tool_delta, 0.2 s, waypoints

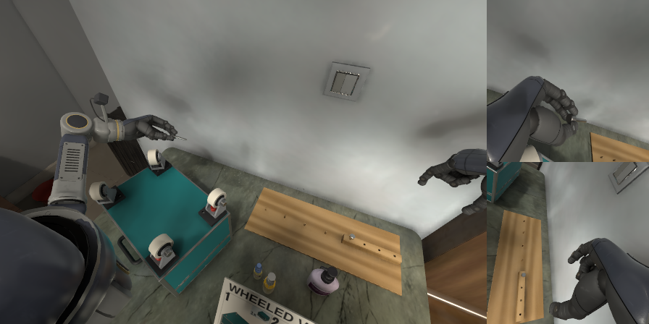R 426 379 256, 0 100 0, -58 0 81, 48, tips 15 4 124, 15 90 125, 6 44 74, -10 40 66, -21 39 59. L -227 440 521, 89 43 -13, -8 -13 -99, 6, tips 15 -34 124, 24 -55 125, 5 -56 125, -10 -43 56, -22 -42 51. Base. Camera 740, 0 74 68, 100 0 0

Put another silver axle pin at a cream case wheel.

R500500500500500500499t500500500i500499500m500499499r500500501l500500500 L470508449507513491494t502484494i498509496m500510495r500500500l501501501 B500500500
